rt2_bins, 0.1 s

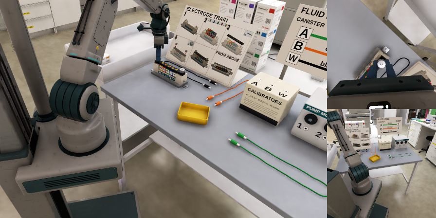R 414 454 85, 0 0 -100, 22 98 0, 22. Base. Camera 162 -617 637, 20 75 -62, 97 -23 4

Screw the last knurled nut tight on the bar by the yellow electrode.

0 128 128 128 128 128 83 254 128 128 128
